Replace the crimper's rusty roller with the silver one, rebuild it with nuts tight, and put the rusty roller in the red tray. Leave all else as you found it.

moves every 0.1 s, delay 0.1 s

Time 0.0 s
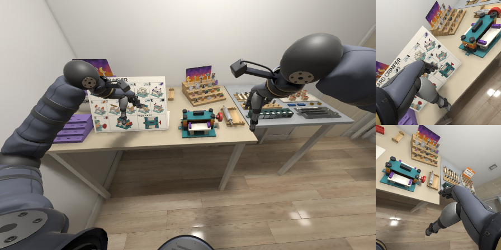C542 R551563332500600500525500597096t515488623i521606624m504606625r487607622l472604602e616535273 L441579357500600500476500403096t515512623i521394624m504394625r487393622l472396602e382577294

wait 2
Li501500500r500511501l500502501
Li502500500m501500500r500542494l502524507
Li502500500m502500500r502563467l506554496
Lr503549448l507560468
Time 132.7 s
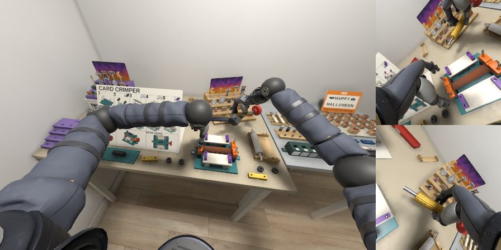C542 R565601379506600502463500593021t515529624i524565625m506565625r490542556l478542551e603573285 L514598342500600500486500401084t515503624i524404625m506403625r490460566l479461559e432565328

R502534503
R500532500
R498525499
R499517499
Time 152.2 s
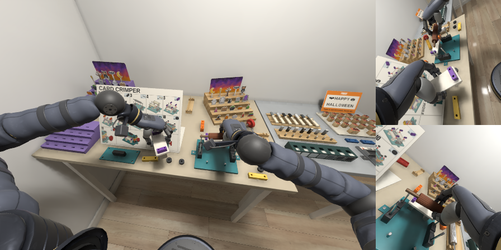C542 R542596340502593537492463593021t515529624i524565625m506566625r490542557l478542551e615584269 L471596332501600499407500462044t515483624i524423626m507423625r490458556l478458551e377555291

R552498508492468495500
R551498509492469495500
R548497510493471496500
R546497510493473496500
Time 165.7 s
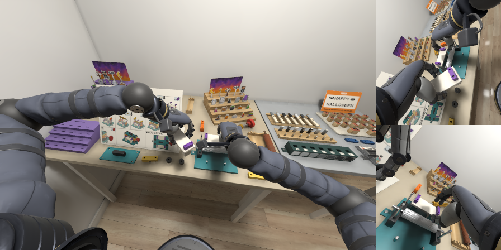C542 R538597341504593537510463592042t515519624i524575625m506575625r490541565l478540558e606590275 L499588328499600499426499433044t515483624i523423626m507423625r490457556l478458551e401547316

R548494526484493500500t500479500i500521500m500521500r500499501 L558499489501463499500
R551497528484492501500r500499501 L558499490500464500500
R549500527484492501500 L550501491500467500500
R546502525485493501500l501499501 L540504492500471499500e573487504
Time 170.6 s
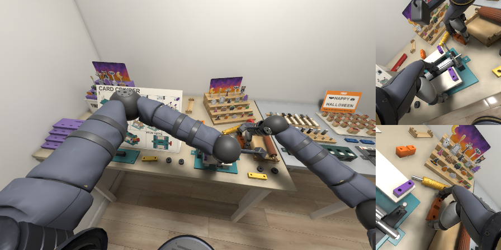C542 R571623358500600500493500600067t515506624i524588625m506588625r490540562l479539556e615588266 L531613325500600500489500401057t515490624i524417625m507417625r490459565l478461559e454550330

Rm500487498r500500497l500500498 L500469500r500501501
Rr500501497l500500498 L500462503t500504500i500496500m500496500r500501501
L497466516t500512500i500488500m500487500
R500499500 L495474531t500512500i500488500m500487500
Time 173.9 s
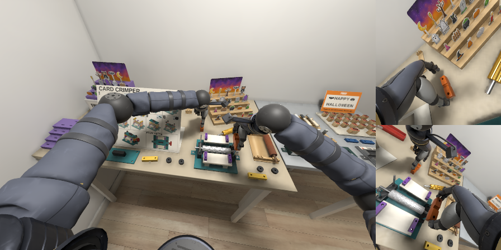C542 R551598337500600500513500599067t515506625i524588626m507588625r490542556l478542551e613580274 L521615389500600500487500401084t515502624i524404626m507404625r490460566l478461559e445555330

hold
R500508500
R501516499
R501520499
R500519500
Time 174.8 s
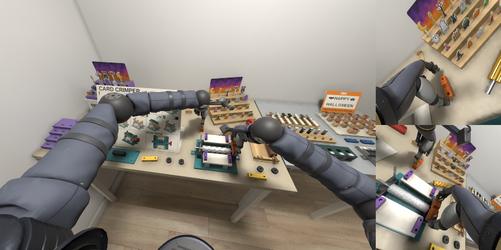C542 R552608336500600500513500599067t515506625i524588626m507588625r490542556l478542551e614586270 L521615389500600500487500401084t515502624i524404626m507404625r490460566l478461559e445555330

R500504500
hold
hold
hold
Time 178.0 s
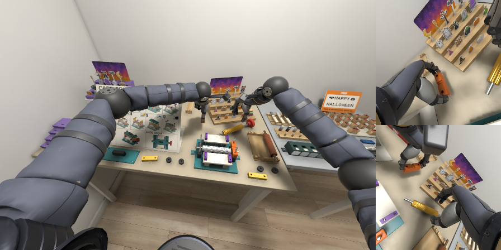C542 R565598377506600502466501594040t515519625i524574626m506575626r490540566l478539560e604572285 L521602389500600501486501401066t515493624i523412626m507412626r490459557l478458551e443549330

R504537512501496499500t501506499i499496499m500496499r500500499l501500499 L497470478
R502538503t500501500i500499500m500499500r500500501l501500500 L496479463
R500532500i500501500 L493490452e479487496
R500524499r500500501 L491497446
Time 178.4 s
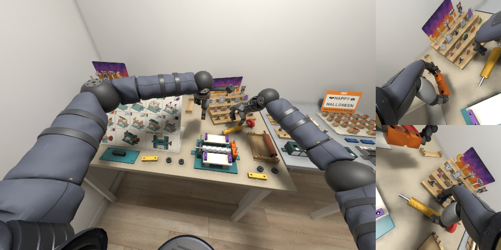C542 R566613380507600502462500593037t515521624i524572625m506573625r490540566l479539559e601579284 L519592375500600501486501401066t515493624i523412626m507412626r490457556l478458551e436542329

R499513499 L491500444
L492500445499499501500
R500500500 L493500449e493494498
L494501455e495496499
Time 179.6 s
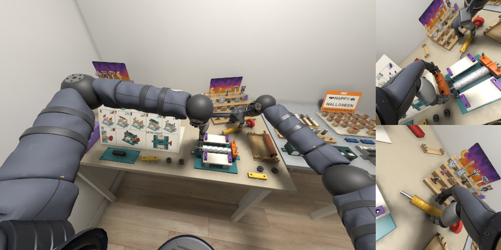C542 R566616380507600503462500593038t515520625i523573625m506573625r490540566l479539560e601580284 L514595342500600500486500401066t515493624i523412626m507412626r490457556l478458551e430540327

L500503499
L500503499
L500503499
L500503500
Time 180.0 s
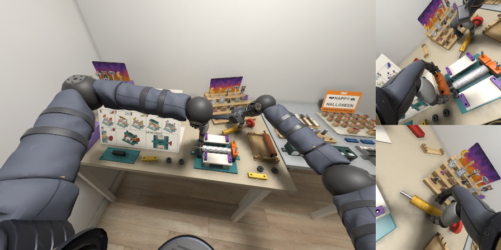C542 R566616380507600503462500593038t515520625i523573625m506573625r490540566l479539560e601580284 L514596342499600500486500401066t515493624i523412626m507412626r490457556l478458551e430541328

L500503500
L500503500
hold
hold
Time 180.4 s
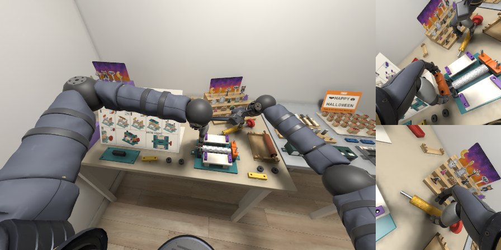C542 R566616380507600503462500593038t515520625i523573625m506573625r490540566l479539560e601580284 L514598342499600500486500401066t515493624i523412626m507412626r490457556l478458551e430542328

hold
L500507500
L500516500
L499520499
L499519500
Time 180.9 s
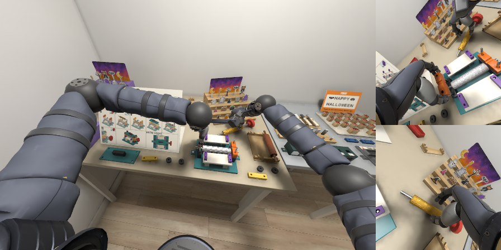C542 R566616380507600503462500593038t515520625i523573625m506573625r490540566l479539560e601580284 L514602342500600500486500401066t515493624i523412626m507412626r490457556l478458551e431545328

L499515500
L500511499
L500508499
L500507500t500475498i500512500m499513498
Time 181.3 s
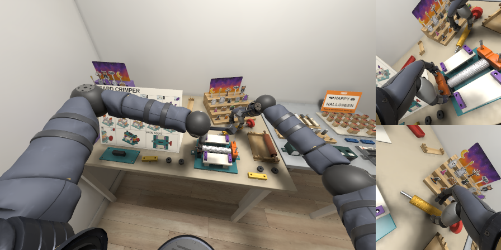C542 R566616380507600503462500593038t515520625i523573625m506573625r490540566l479539560e601580284 L514608342499600500486500401066t515493624i523412626m507412626r490457556l478458551e431548329

L500504500
hold
hold
R499506500 L500501500t501468495i499516499m500516497
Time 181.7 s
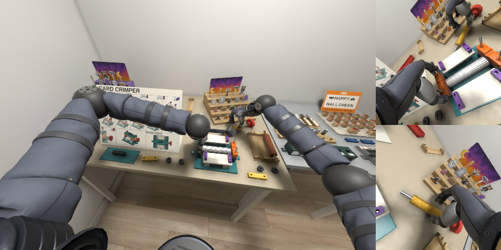C542 R566616380507600503462500593038t515520625i523573625m506573625r490540566l479539560e601580284 L514610342499600500486500401066t515494625i524412626m506412626r490457556l478458551e431549329

R499511500 L500504500t501466495m499517497
R500514500 L500505500
R500513500 L500504500t501474497i499512500m499513498
R500512500 Lt500491500i500504500m500504500
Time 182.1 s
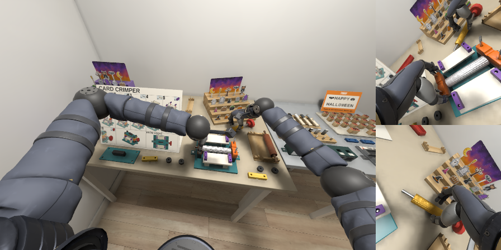C542 R566621380507600503462500593038t515520625i523573625m506573625r490540566l479539560e601583283 L514611342500600500486500401066t514493625i524412625m506412625r490457556l478458551e431550329

R500511500t500505500i500496500m500495500 L499501499t500501500i500499500m501499500
R500507500t500506500i500495500 Lt500502500i500498500m501498500
Rt500506500i500495500m500495500 Lt500503500i500497500m500497500
Rt500505500i500495500m500495500 Lt500504500i500496500m500496500
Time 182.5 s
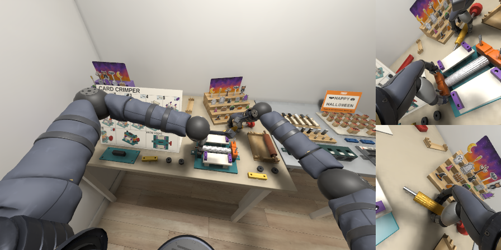C542 R566625380507600503462500593029t515525625i523569625m506569625r490540566l479539560e600584283 L514612342500600500486500401071t514496624i524410625m507410625r490457556l478458551e431550329

Rt500505500i500495500m500495500 L500500500t501507500i500493500m500494500r500502504l501502502
Rt500500499i500495500m500497500 Li500496500r500501504l501503503
Rt500507498i500497499m500497498r500500499 Li500498500r500502507l500501504
Rt502519494i499492497m499491496r500500497l500500498 Ll500501503
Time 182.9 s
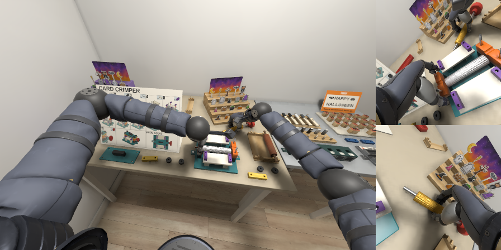C542 R566625380507600503462500593025t515526625i524565626m507566626r490540566l479539560e600584283 L514612342500600500486500401084t515503624i524404626m507404626r490459559l479461554e431550329

Rt503530489i498488495m499487494l500500497 Lr500500503
Rt503531488i498486495m499486494r500500497l501500497 Lr500500502l500500502
Rr500500497l501501497 L500498500r500500502l500500502e500495500
Rm499485494r500500497 L500490500
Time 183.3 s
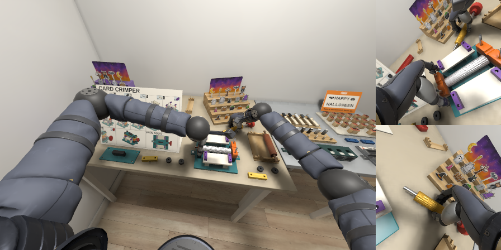C542 R566625380507600503462500593021t515529624i523565625m506565625r490540563l479539557e600584283 L514612342500600500486500401085t515503624i524404626m507404625r490459564l478461557e431550329

Rr500500497l500500498 L499480499r500500502l501500502
Rm500485494r500500497l500500498 L496470498r500500501
L491465498500503499500
Rr500501497l500501498 L478472497500515500500l500500501
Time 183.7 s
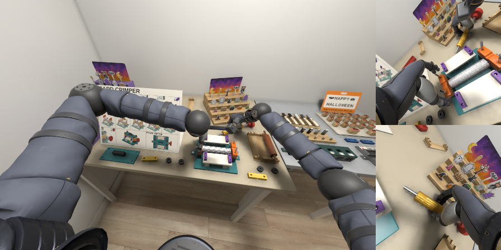C542 R566625380507600503462500593021t515529624i524565625m506565625r491540559l479540554e600585283 L513602341500600500485500401085t515503624i524404626m507404625r490460566l479461559e428544327

L463483494500528500500e437494477
L451492492500535500500
Rt503529489r499501499l500501499 L445497491500537500500
R499494499 L447500492499536500500e432508449
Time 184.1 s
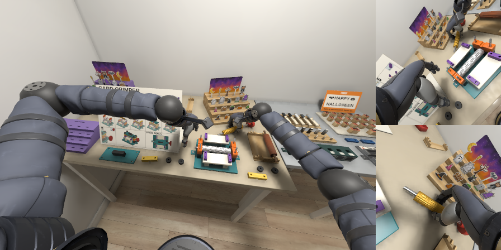C542 R566625380507600503463500593021t515529624i524565625m507565625r491541557l479541552e600584283 L496595339499600500446500416085t515503624i524404626m507404625r490460566l479461560e397545313

R500490499 L452500492499533500500
R501482500r500502499 L455499493500532500500
R500474500 L455500493500532500500
R499466500 L455501493500531500500
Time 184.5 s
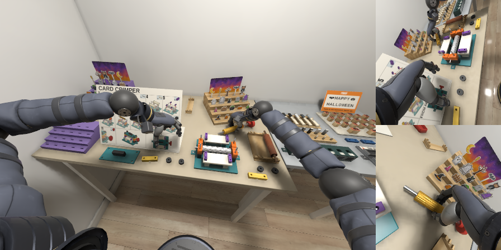C542 R566620380507600503462500593021t515529624i524565625m507565625r490543556l478541551e601582283 L475595335500600500412500453085t515503624i524404626m507404625r490460566l479461560e377549293

R499460500 L457505493500531500500
R499455498e504477505 L462511494500530500500
R495456492500502501500 L475522496500519501500
R489461485500505501500 L488532497499507501500
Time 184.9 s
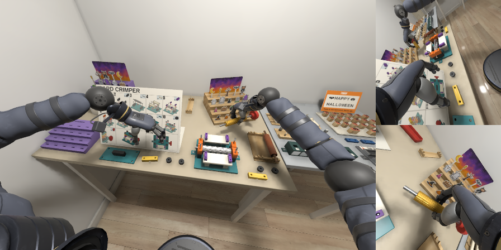C542 R565604379507600503463500593021t515529624i524565625m507565625r490543556l478541551e603574285 L458599333501600500400501494085t515503624i524404626m507404625r490460566l479461560e372553283

R478474471500510503500 L495535498
R469488459499516504500 L498534499
R464497452499518505500 L500529499
R463498451499518505500 L500521499501500500500
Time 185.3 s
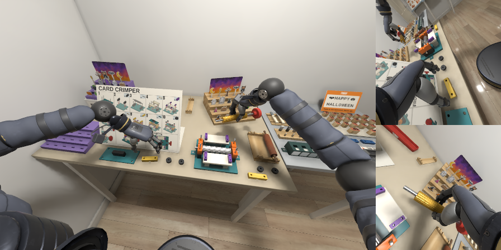C542 R554595365502600501480499598021t515529624i524565625m507565626r490543556l478541551e606576281 L456614333500600499400500497085t515503624i524404626m507404625r490460566l479461560e372555284

R463499451499517505500 L500511499
R464500453499517505500e493508503 L500503499
R470507460499515504500e492510503
R478515470499511503500e490514502
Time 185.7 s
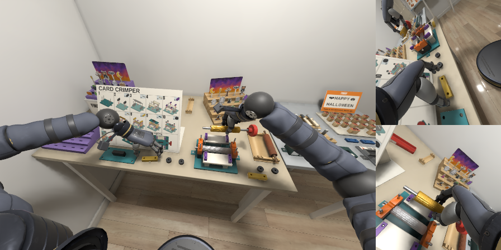C542 R539596345495600502506498600021t515529624i524565625m507565625r490543556l478541551e604580282 L456618333500600500400500497085t515503624i524404626m507404625r490460566l479461560e373556284

R487521484498506502500e494513499
R495520494
R499511499
hold
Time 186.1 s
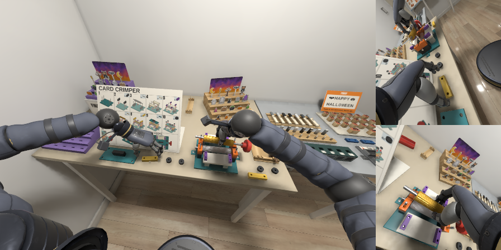C542 R534605339493600501514500599021t515529624i524565625m507565626r490543556l478541551e603585280 L456618333500600500400500497085t515503624i524404626m507404625r490460566l479461560e372556284

hold
R500498499
hold
R500500500500500498500
R499502500500500496500
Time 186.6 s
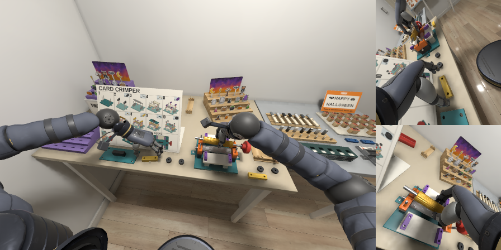C542 R534605339493600501514500599021t515529624i524565625m507565626r490543556l478541551e602585281 L456618333500600500400500497085t515503624i524404626m507404625r490460566l479461560e372556284

R499503500
R500502500500501499500
R501501500
R502500499500500499500
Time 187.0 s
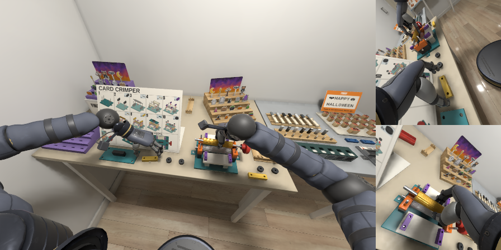C542 R534607339496600500515500599021t515529624i524565625m507565626r490543556l478541551e602585281 L456618333500600500400500497085t515503624i524404626m507404625r490460566l479461560e373556284

R503500499t504529489m499484493
R503499499500500499500
R501498499500500498500
R499498499499500496500
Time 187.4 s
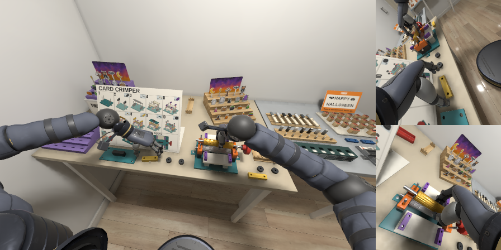C542 R535608339498600500515500599021t516529624i524565625m507565625r490543556l478541551e602585281 L456618333500600500400500497085t515503624i524404626m507404625r490460566l479461560e372556284

R499499500499500496500
R499500500500500496500
R498502499
R498503499
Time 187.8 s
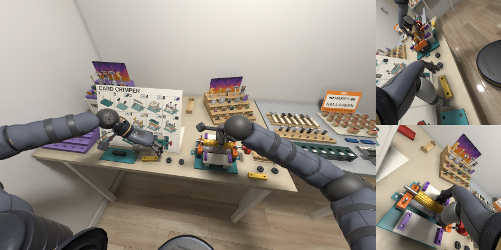C542 R535609339504600499514500599021t516529624i524565625m507565625r490543556l478541551e600585282 L456618333500600500400500497085t515503624i524404626m507404625r490460566l479461560e373556284

R499502500
R499501500
R499500499
R500499499
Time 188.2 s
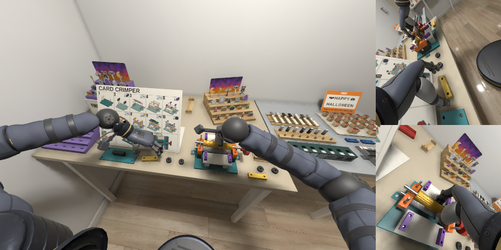C542 R534611339504600499515500599021t516529624i524565625m507565625r490543556l478541551e600586282 L456618333500600500400500497085t515503624i524404626m507404625r490460566l479461560e372556284

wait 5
R500499499
hold
hold
R500500500t502526490i498487496m498485493 L500505500
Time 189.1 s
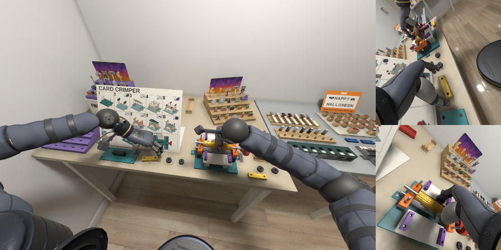C542 R535611339504600500514500599021t516529624i524565625m507565625r490543556l478541551e600586282 L456618333500600500400500497085t515503624i524404626m507404625r490460566l479461560e373556284

R500503500t501520494i499491497m499489495 L499511500
Rt500507498i500497499m500496498 L499513500
Rt501499500i500501500m501501500 L500513500500501500500
R501500500t501498500i500503500m500502500 L500513500
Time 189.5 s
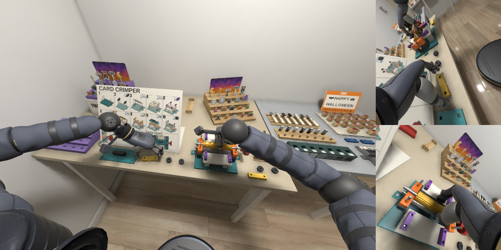C542 R535612339504600500514500599023t515527624i524565625m507565625r490543556l478541551e600586282 L455623333500600500400500497085t515503624i524404626m507404625r490460566l479461560e373557285

Rt501498500i500504500m500504500 L500511500t500496500i500504500m500504500
Rt500497500i500504500m500504500 L500506500t500495500m500505500
Rt499494499i500505500m500507500r500498503l500500503 L500502499i500504500
Rt499495500m500505500r500499503l500499503 Lt500496500i500504500m500505500
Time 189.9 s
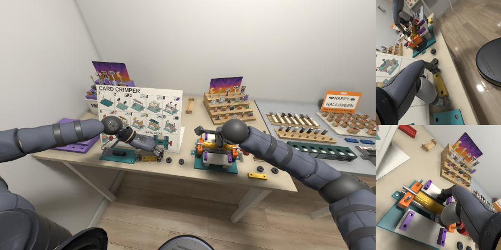C542 R535612339504600500514500599033t516523624i524570625m507571625r490543557l478541552e600586282 L455627333500600500400500497076t515499625i524408625m507408625r490460566l479461560e373557286

Rr500498506l501498506 Lt500496500i500505500m500505500
Rr500499504 Lt500496500i500505500m500505500
Rl500500503 Lt500499500i500505500m500505500
Ri500501501r500500502l500500502 Lt500495500i500501500m500502500
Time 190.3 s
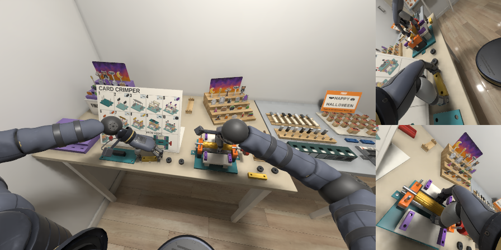C542 R535612339504600500515500599038t515520624i524573625m507574625r490541562l479539557e600586282 L455627333500600500400500497069t515497624i524412625m507412626r490460566l479461560e373557286

Rr500500502 Lt500485500i499505500m500505499r500500497l500500498
Rr500500502 Lt501476499i499509500m499509499l501500497
R500498500r500500502l500500501 Lt501476498i499511500m499511498r500500497
R500490500 Lt501475498i499513500m500513498r500500497l501499497
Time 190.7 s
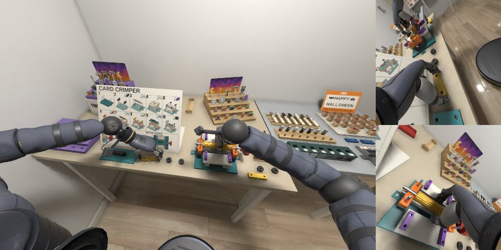C542 R535611339504600500514500599039t515520624i524574626m507574625r490541565l479539559e600586282 L455627333500600500400500497067t515494625i523412625m506412625r490460563l479461557e373557286

R500479499r500499501 Lt501476498m500513498r500500497
R503469497 Lr500500497l500500498
R508465494500497500500t500496500i500504500m499504500 Lr500500497l500500498
R516474489499483500500t500488500i500512500m499513500
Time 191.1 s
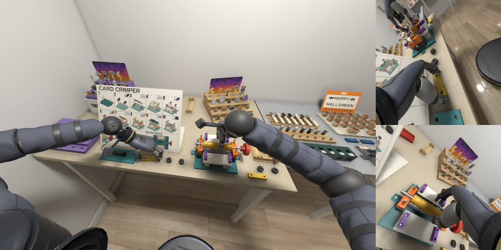C542 R536599338504600500513500599041t515519624i524574626m507575625r490540566l478539559e601581284 L455627333500600500400500497066t515494625i523413626m506413625r491460560l479460554e374557286

R524486483499467501500t500480500i500520500m500520500e540492469 L501499500r500499497l500499498
R532494478499459501500t500482500i500518500m500517500e549495454 L501495500
R536498475499457501500i500510499m500510500 L501489500
R536500474499457502500 L500480500r499499499l500499499
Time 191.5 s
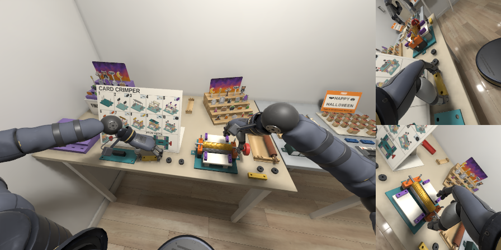C542 R548596329503600500458501591082t515499624i524595626m506595625r490540566l478539559e619578267 L455625333500600500400500497066t515494625i523413626m506413625r491459557l479459552e373557285

R536501473499457502500 L499472500
R536500474499456502500 L500465500
R536501475499457501500 L501461499r500499499
R531505479499459501500 L503459500
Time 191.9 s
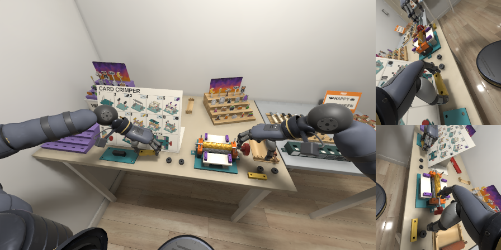C542 R564596318502600501411501547084t515497624i524596625m506596625r490540566l478539559e629577250 L456610333500600500400500497066t515494625i523413626m506413625r490458556l478458551e372555284

R524511483499464501500e501501496 L507461501500498500500e502490503
R516522488499478501500e501507492 L519471504500487500500
R511531492 L532481506499475500500
R506533496 L541491506499470500500
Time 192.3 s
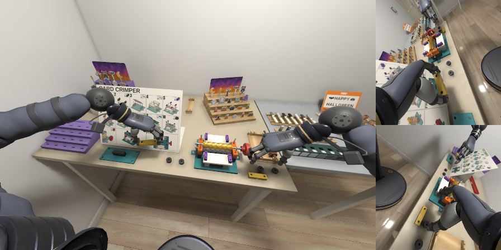C542 R572604312500600500401500514084t515497624i524596625m506596625r490540566l478539559e631579245 L464597334500600500402500478066t515494625i523413626m506413625r490457556l478458551e374551287

R502531499 L545497506500469500500
R500528500 L546500507500469500500
R500522501 L545501507500469500500
R500516500 L546500507501468500500e546500547
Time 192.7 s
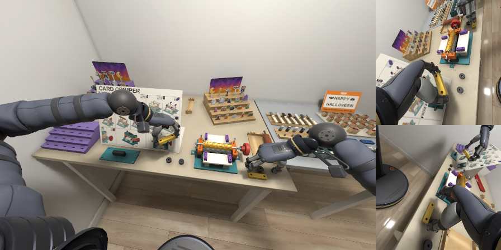C542 R572616312500600500401500514084t515497624i524596625m506596625r490540566l478539559e630583242 L483596337499600499423499437066t515494625i523413626m506413625r490457556l478458551e386546303

R500509500 L551500507501465499500e559506551
R500503500 L554500508500462499500
L551500508500464499500
L545501506501469500500
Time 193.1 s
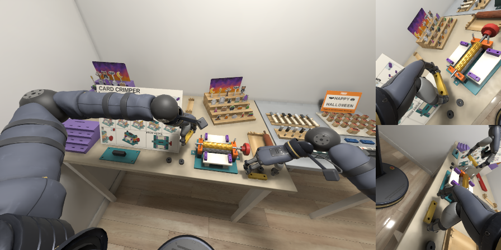C542 R572619312500600500401500514084t515497624i524596625m506596625r490540566l478539559e630584242 L505596340500600499465500406066t515494625i523413626m506413625r490457556l478458551e415547323

L530504503501479500500
L515508502500489500500
L504506501500495500500
hold
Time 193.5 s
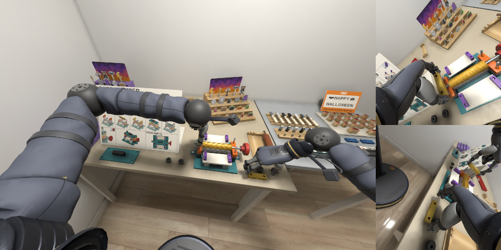C542 R572618312500600500401500514084t515497624i524596625m506596625r490540566l478539559e630584242 L514598342500600500486500401066t515494625i523413626m506413625r490457556l478458551e430547328

hold
hold
L501501500499501499500
L501502500499501498500
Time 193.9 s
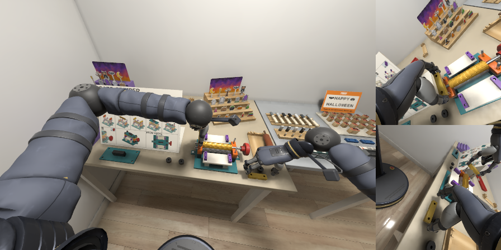C542 R572618312500600500401500514084t515497624i524596625m506596625r490540566l478539559e629584242 L514598342501600500486500401066t515494625i523413626m506413625r490457556l478458551e430547328

L500503500
L500503500
L500503500
L500503500
